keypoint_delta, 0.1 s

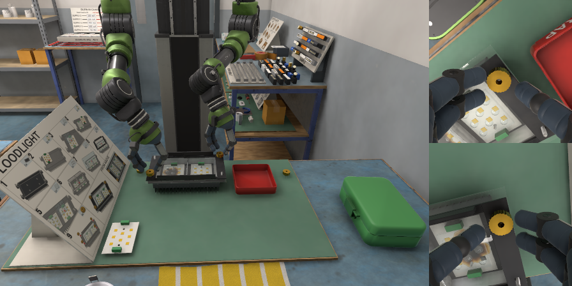R -194 485 696, -1 100 1, -99 -1 10, 27, tips 0 -23 146, 12 21 146, -12 21 146. L 25 485 804, 0 100 1, 77 0 -63, 26, tips 0 22 146, 12 -21 146, -12 -21 146. Base. Camera 1347, 1 50 87, 100 -1 0

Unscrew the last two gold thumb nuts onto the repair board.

R499501501489500477515500519t500500500i500500500m500500500 L500501501477500488522500508t500500500i500501500m500500500 B500500500
